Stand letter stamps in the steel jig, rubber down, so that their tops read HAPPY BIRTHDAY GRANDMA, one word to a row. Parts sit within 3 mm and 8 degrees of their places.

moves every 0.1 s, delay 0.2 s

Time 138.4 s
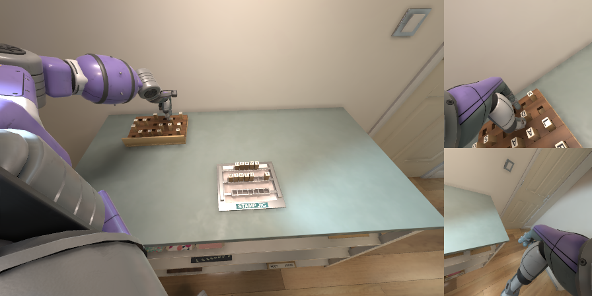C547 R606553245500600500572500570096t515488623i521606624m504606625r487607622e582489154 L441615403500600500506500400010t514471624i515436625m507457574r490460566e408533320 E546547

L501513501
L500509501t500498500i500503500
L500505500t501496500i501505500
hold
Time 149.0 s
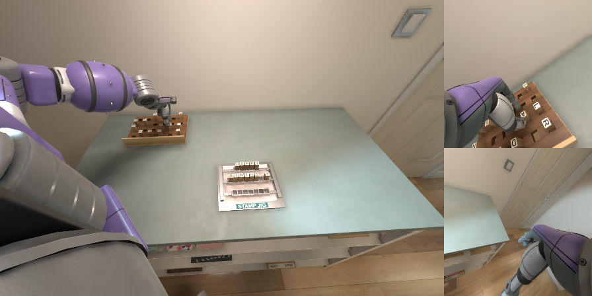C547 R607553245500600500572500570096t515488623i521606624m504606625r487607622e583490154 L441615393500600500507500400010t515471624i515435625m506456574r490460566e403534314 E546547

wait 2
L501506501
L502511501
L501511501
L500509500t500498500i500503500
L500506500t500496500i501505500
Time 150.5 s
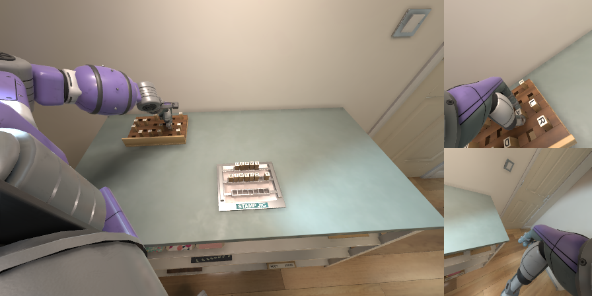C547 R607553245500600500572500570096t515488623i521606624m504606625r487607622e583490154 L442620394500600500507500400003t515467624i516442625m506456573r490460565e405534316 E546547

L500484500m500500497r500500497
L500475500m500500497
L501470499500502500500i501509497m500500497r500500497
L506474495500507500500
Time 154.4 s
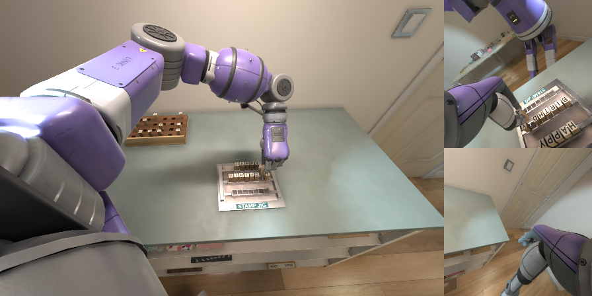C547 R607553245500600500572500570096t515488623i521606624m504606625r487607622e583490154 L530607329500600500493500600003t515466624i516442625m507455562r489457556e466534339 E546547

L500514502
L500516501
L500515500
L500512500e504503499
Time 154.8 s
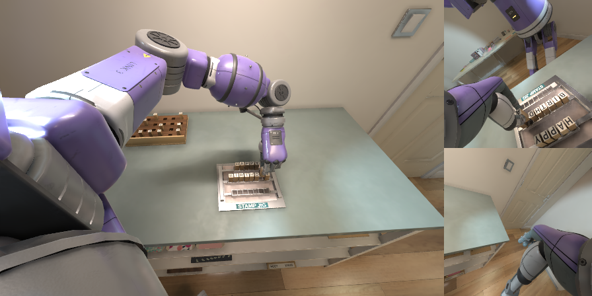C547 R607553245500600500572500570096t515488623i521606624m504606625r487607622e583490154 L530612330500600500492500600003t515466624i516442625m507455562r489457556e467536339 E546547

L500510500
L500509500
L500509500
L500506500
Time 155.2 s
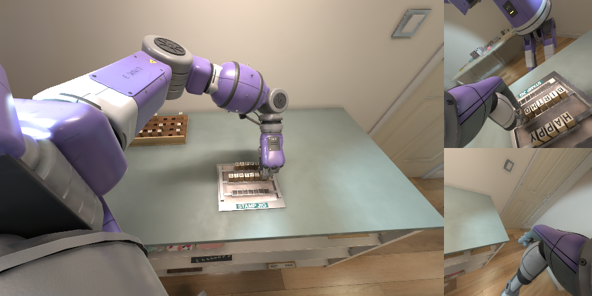C547 R607553245500600500572500570096t515488623i521606624m504606625r487607622e583490154 L530618330500600500492500600003t515466624i516442625m507455562r489457556e469539339 E546547

L500505500
hold
hold
Lt500494498i501506498
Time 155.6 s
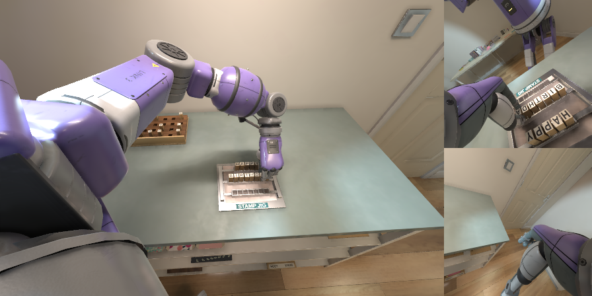C547 R607553245500600500572500570096t515488623i521606624m504606625r487607622e583490154 L530620330500600500492500600003t515467624i516442625m507455562r489457556e470540338 E546547

Lt500498499i500502499
Lt500501500i500499500
Lt500501500i500499500
Lt500502500i500498500
Lt500502500i499497500
Lt500503500i499497500
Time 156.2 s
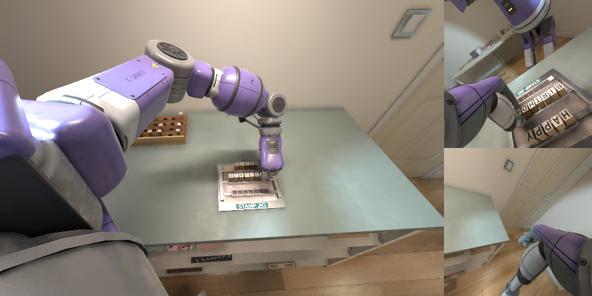C547 R607553245500600500572500570096t515488623i521606624m504606625r487607622e583490154 L530620330500600500492500600005t515468624i516441625m507455562r489457556e470540338 E546547

Lt500502500i499496500m500500502r500501502
Lt501500500m500503504r501502506
Lm500501505r501503507
L500498500i500499500m500501508r501502506
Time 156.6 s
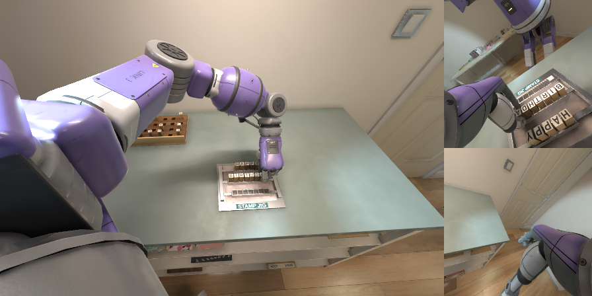C547 R607553245500600500572500570096t515488623i521606624m504606625r487607622e583490154 L530620330500600500492500600010t515471624i515437625m507455563r489458557e470540338 E546547

L500488500t500500501r500500504
L498478501500499500500m500500505r500500503
L490477505500493500500
L481482511500486500500m500500502e469486503
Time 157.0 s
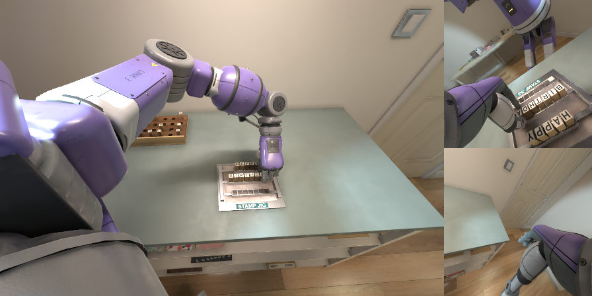C547 R607553245500600500572500570096t515488623i521606624m504606625r487607622e583490154 L530617330500600500492500600009t515471624i515435625m507457571r490460564e468538339 E546547

L468488518500478500500
L459493523500471500500
L450496528500465500500
L446498530500462500500
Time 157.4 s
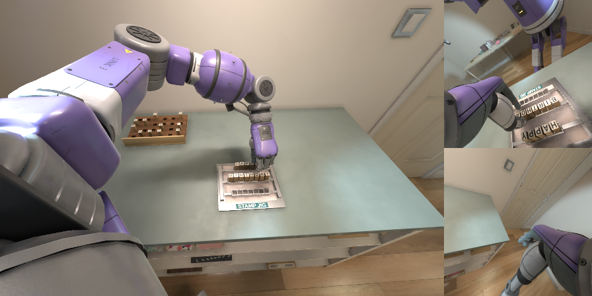C547 R606553245500600500572500570096t515488623i521606624m504606625r487607622e583490154 L522610335500600500473500596009t515471625i515435625m507457573r490460566e455533339 E546547

L444499530500461500500
L443500531500460500500
L443500531500460500500
L444501532500460500500
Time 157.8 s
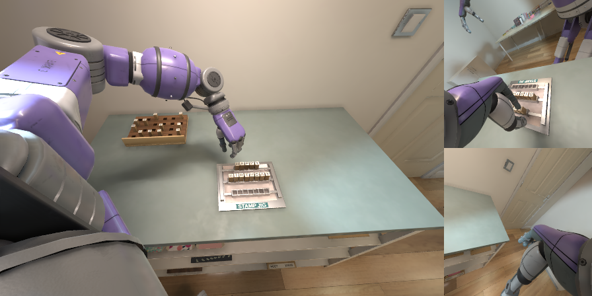C547 R606553245500600500572500570096t515488623i521606624m504606625r487607622e583490153 L496608349500600500421500561009t515471625i515435625m507457574r490460566e420533328 E546547

L444501531500460500500
Re500499500 L444500531500461500500e467502468
L443500532500460500500
L445500531500461500500
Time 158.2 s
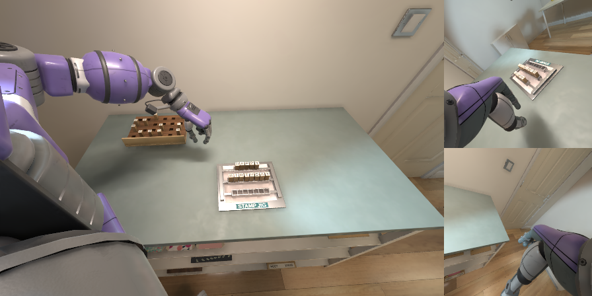C547 R606553245500600500572500570096t515488623i521606624m504606625r487607622e583490153 L472609362500600500400500505009t515471625i515435625m507457574r490460566e402533314 E546547

L444501530500461501500
L443500531500460501500
L444500531501460501500
L444500532501460501500e496492494
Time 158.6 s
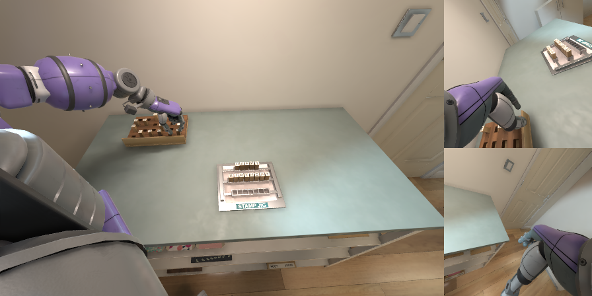C547 R607553245500600500572500570096t515488623i521606624m504606625r487607622e583490154 L447609376500600499414500448009t515471625i515435625m507457574r490460566e395532304 E546547

L444503532500460500500e501495502
L446506532500461500500
L450510529501464501500
L455512526501467501500
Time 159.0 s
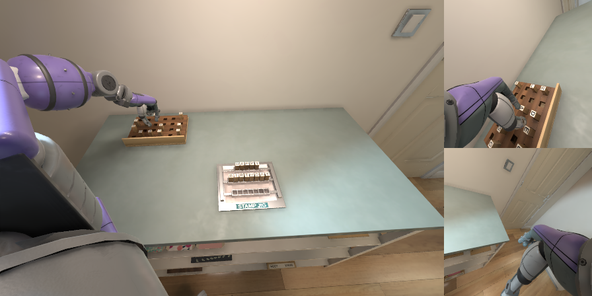C547 R607553245500600500572500570096t515488623i521606624m504606625r487607622e583490154 L423610389501600499459500409009t515471625i515435625m507457574r490460566e395529304 E546547

L466512520500475501500
L478509514500484501500
L488506508500491501500
L494503504500496501500
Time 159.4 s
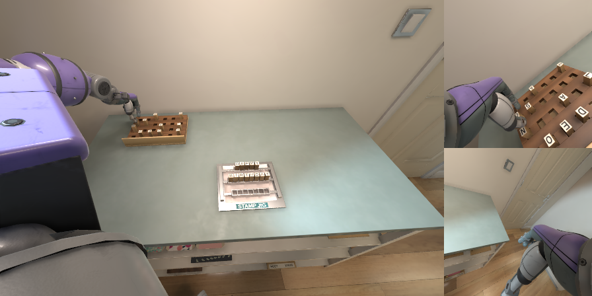C547 R607553245500600500572500570096t515488623i521606624m504606625r487607622e583490154 L405614399501600500501500400009t515471625i515435625m507457574r490460566e400529310 E546547

hold
L500501501
L501501500500500500500
hold
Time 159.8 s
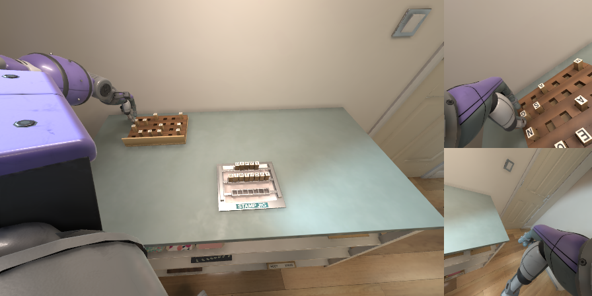C547 R607553245500600500572500570096t515488623i521606624m504606625r487607622e583490154 L403615400500600500507500400009t515471625i515435625m507457574r490460566e401529312 E546547

L500500500
hold
hold
L500505501
L501510502
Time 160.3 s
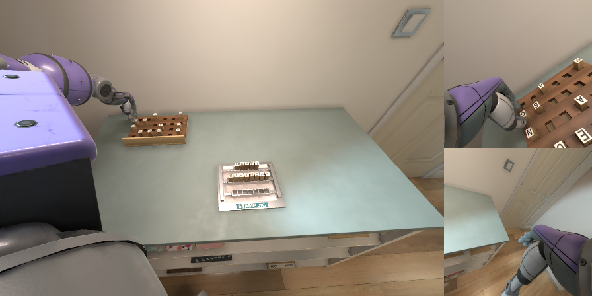C547 R607553245500600500572500570096t515488623i521606624m504606625r487607622e583490154 L403615400500600500507500400009t515471625i515435625m507457574r490460566e401529312 E546547

L501511501
L500510501t500495499i500503500
Lt500494499i501505500
L500502500
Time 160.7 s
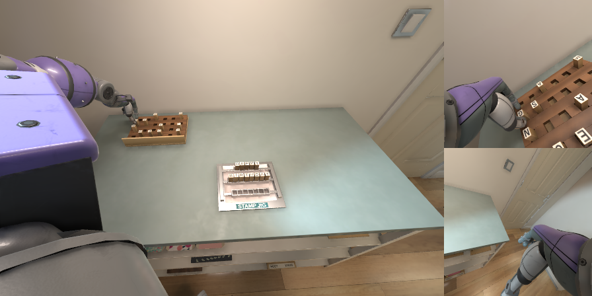C547 R607553245500600500572500570096t515488623i521606624m504606625r487607622e583490154 L403619401500600500506500400009t515471625i515435625m507457574r490460566e403531314 E546547

Lt500499500i500501500
Lt500496499i500505499m500500499r500500499
Lt501492497i501508497m500500497r500500497
L500499500
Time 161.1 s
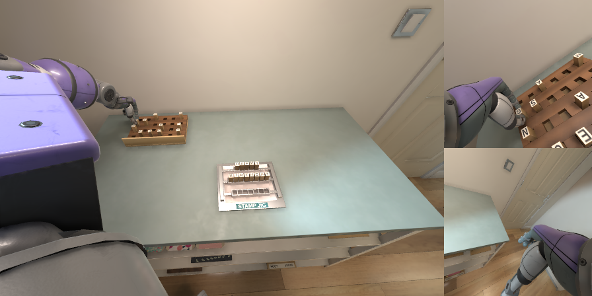C547 R607553245500600500572500570096t515488623i521606624m504606625r487607622e583490154 L403620401500600500507500400003t515466624i516439626m507457574r490460566e403531314 E546547

L500492500t500492498i501508498m500500497r500500497
L500484500m500500497r500500497
L500475499i501508498m500500497
L501470498m500500497r500500497
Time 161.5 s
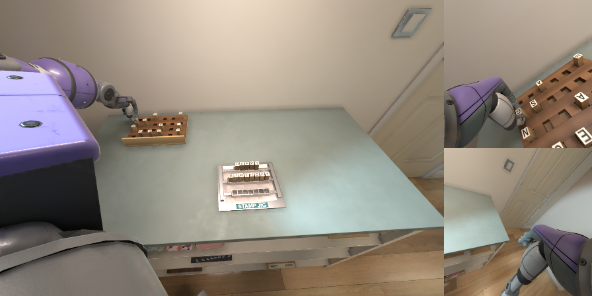C547 R607553245500600500572500570096t515488623i521606624m504606625r487607622e583490154 L403617401500600500506500400001t515465624i516440625m507457570r490460562e401530313 E546547

L507474493500506500500
L516481487500514500500t501492498m500500497r500499497e487497483
L526488479500523500500
L534493472500530500500m500500497
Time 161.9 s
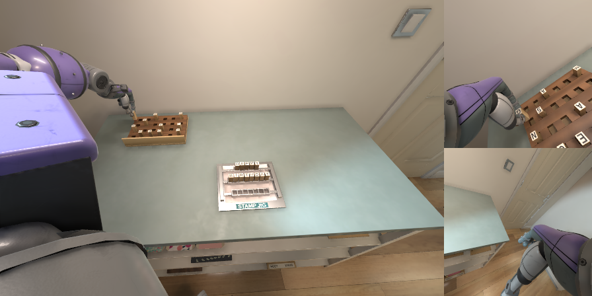C547 R607553245500600500572500570096t515488623i521606624m504606625r487607622e583490154 L405606399500600500500500400001t515465624i516441625m507456567r490460559e396527306 E546547

L540497467500535500500r500499499
L545499464499539499500
L547500462499541499500m500499498r500499499
L547500462499540499500e496514493
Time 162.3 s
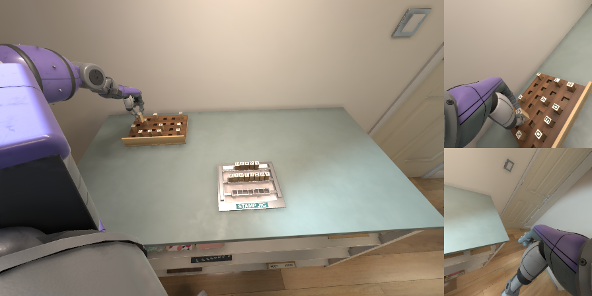C547 R606553245500600500572500570096t515488623i521606624m504606625r487607622e583490154 L421603386499600501456500410001t515465624i516441625m507456564r490459557e392528298 E546547

L547500462499541500500r499499499e499514498
L548500462499541500500
L548501462499541499500
L547501462499541499500
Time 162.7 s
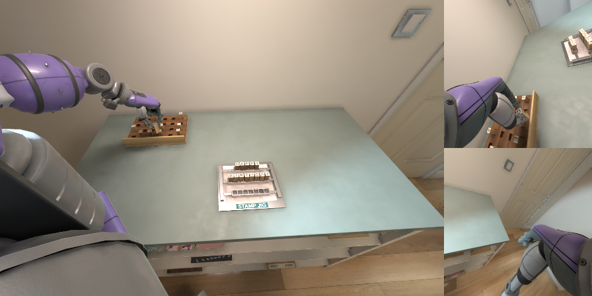C547 R607553245500600500572500570096t515488623i521606624m504606625r487607622e583490154 L438603373499600501417500444002t515465624i516441625m507455562r490458556e391532297 E546547

L547501462499541500500
L547501462499541500500
L547500461499541500500
L546500463499540500500
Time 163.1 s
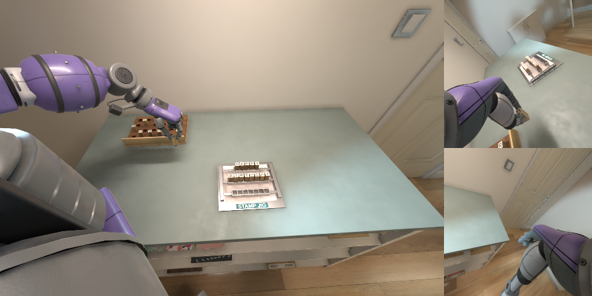C547 R607553245500600500572500570096t515488623i521606624m504606625r487607622e583490154 L461604354500600501401499510002t515465624i516441625m507455562r489457556e396533306 E546547

L547500462499541500500
L545501463499539500500
L547502462499540500500
L545504463500539500500
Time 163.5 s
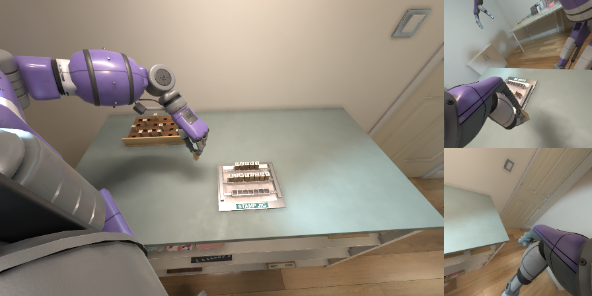C547 R607553245500600500572500570096t515488623i521606624m504606625r487607622e583490154 L479604340500600501420499559002t515465624i516441625m507455562r489457556e405532317 E546547

L542506466500536500500e554498531
L537506470499531500500e554498525
L528505478499524500500e545499517
L518505485500516499500e530501509
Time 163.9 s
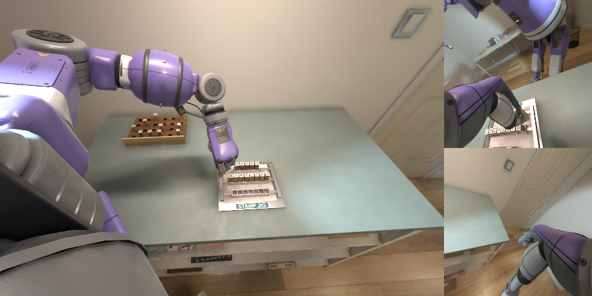C547 R607553245500600500572500570096t515488623i521606624m504606625r487607622e583490154 L500605322500600501472499596002t515465624i516441625m507455562r489457556e433532335 E546547

L510503492500509499500e516502504
L505502496500504500500e508501502
L501501499500501500500e503499501
hold
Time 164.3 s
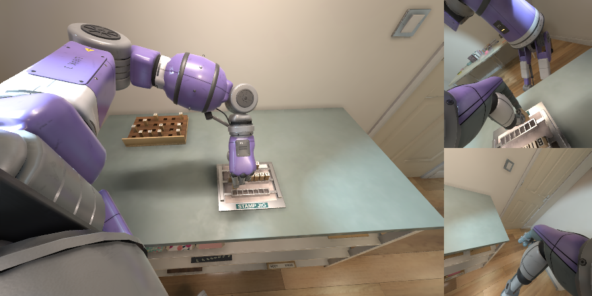C547 R607553245500600500572500570096t515488623i521606624m504606625r487607622e583490154 L508608317500600500494500600002t515465624i516441625m507455562r489457556e443533337 E546547

L500499500
hold
hold
hold
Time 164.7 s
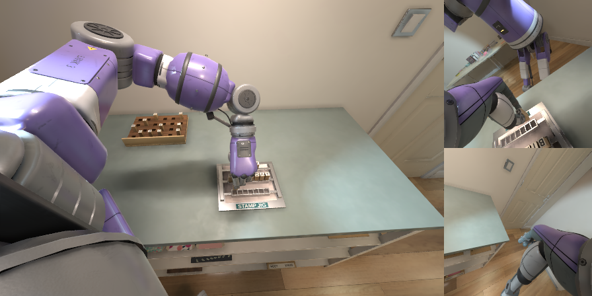C547 R607553245500600500572500570096t515488623i521606624m504606625r487607622e583490154 L508607316500600500494500600002t515465624i516441625m507455562r489457556e443532337 E546547

hold
L500503501
L500506503
L500510503
L501514502
L501516501
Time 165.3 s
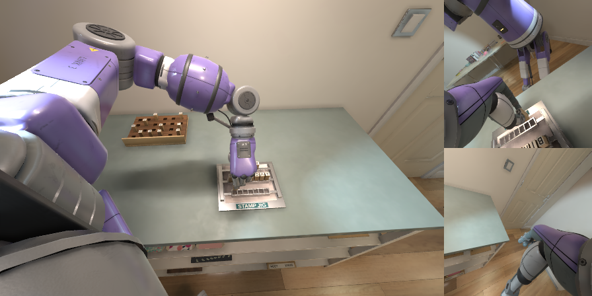C547 R607553245500600500572500570096t515488623i521606624m504606625r487607622e583490154 L508609317500600500494500600002t515465624i516441625m507455562r489457556e443533337 E546547

L500515500
L499512500
L500510500
L500509500
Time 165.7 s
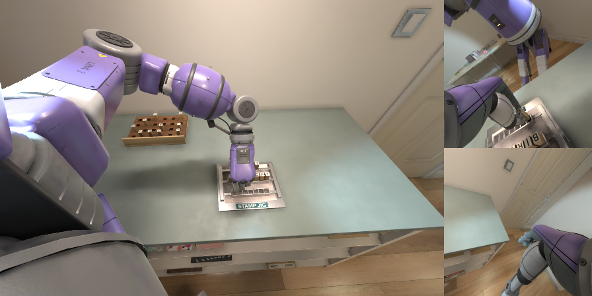C547 R606553245500600500572500570096t515488623i521606624m504606625r487607622e583490154 L508615317500600500494500600002t515465624i516441625m507455562r489457556e445535338 E546547

L500508500
L500506500
L500505500
hold
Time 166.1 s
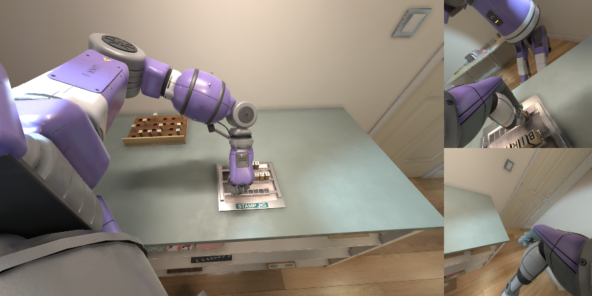C547 R607553245500600500572500570096t515488623i521606624m504606625r487607622e583490154 L508619317500600500494500600002t515465624i516441625m507455562r489457556e446537338 E546547

hold
hold
Lt501493498i501505498
Lt500498499i500502499
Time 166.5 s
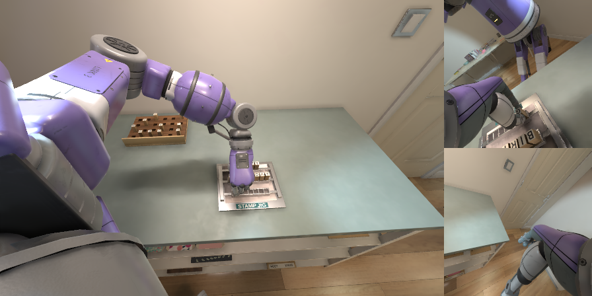C547 R607553245500600500572500570096t515488623i521606624m504606625r487607622e583490154 L508620317500600500494500600002t515465624i516441625m507455562r489457556e446538338 E546547

Lt500501500i500499500
Lt500502500i500499500
Lt500502500i500498500
Lt500502500i499498500
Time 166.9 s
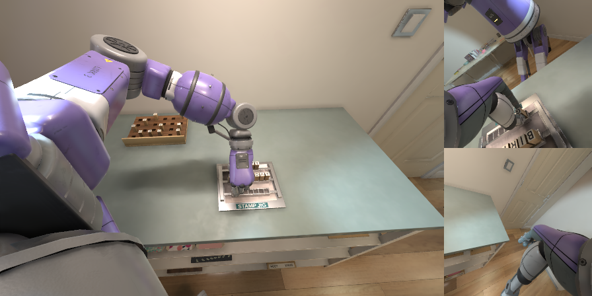C547 R607553245500600500572500570096t515488623i521606624m504606625r487607622e583490154 L508620317500600500494500600004t515467624i516439625m507455562r489457556e446538338 E546547

Lt500503500i499497500
Lt500503500m500501504r500501504
Lr501502506
Li500499500m499501508r501502508
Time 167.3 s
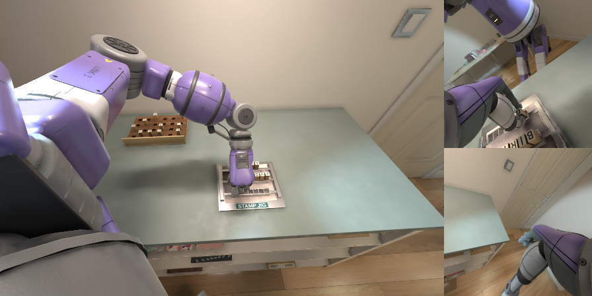C547 R607553245500600500572500570096t515488623i521606624m504606625r487607622e583490154 L508620317500600500494500600009t515470624i515436625m507456563r489458556e446538338 E546547

L500498500m499500505
L500488500r500500504
L499478501500499500500m500500502
L494477508500495500500m500500502r500500502e486487498
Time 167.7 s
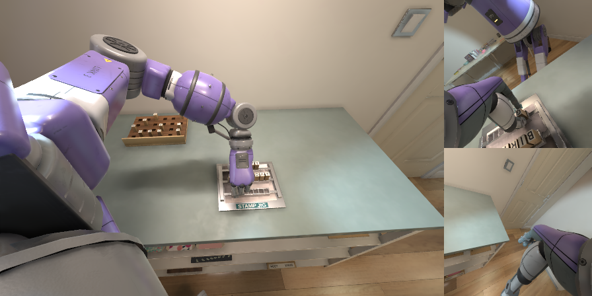C547 R606553245500600500572500570096t515488623i521606624m504606625r487607622e583490154 L508618317500600500494500600010t515471624i515435625m506457570r490460564e445537338 E546547

L486482517500489500500m500500502
L477488528500482500500m500500502
L470492536500476500500m500500502
L464496543500471500500m500500502
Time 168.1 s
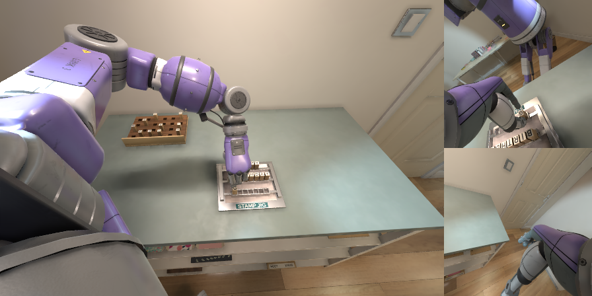C547 R606553245500600500572500570096t515488623i521606624m504606625r487607622e582490154 L502610324500600500478500598010t515471624i515435625m506457572r490460566e435533335 E546547

L461499547500468500500
L460500548500468500500
L459500549500467500500
L460500548500468500500
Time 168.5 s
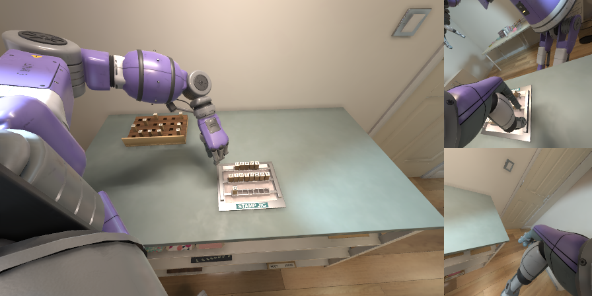C547 R606553245500600500572500570096t515488623i521606624m504606625r487607622e583490154 L488609341500600500442500581009t515471624i515435625m506457574r490460566e421533329 E546547

L460501549500468501500
L459503549500467501500
L460506547501468500500
L463510545501470500500
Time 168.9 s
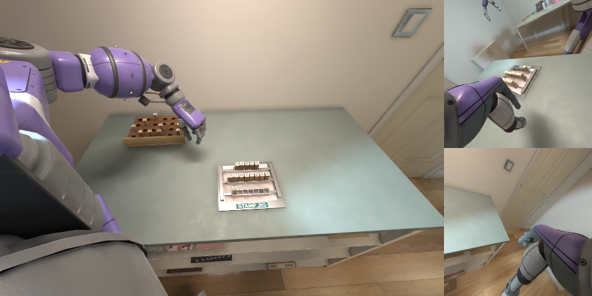C547 R606553245500600500572500570096t515488623i521606624m504606625r487607622e583490153 L468609365500600499408500539009t515471624i515435625m506457574r490460566e411533322 E546547

L467512540501474501500
L477511529501481501500
L484508520500486500500
L492505511500493500500
